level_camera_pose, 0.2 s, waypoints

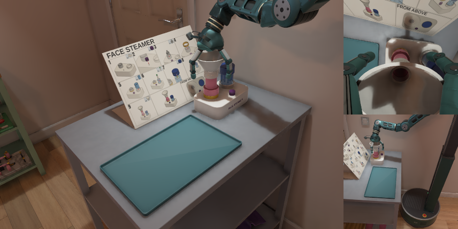R 108 437 937, 0 100 1, 93 0 36, 124, tips 0 -70 152, 60 35 152, -62 36 151. Base. Camera 601, -5 55 83, 100 9 0
R527609484500600501593500536124t500500500i500500500m500500500 B500500500

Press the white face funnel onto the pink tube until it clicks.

R527607484500600500594500535132t500496500i504502500m496503500
